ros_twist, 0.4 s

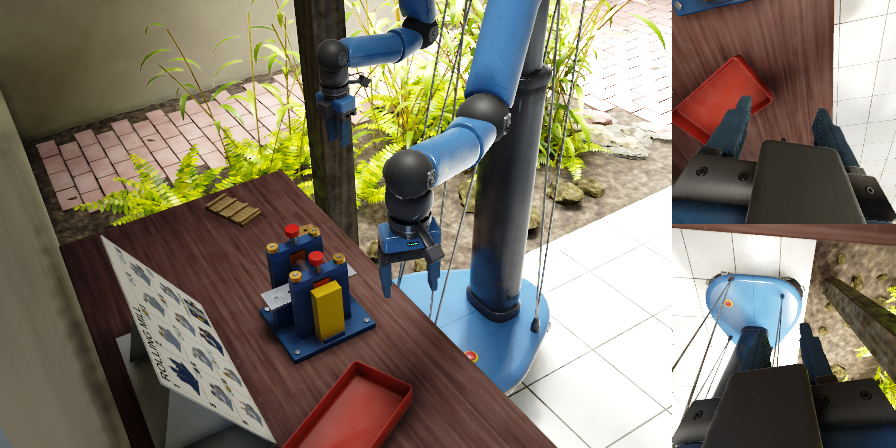R 313 -153 949, 0 0 -100, 26 -97 0, 35. L 513 465 1013, 0 0 -100, -94 34 0, 70. Base. Camera 987 1169 1778, -35 -72 -60, -87 48 -7

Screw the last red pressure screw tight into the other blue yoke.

finished: true
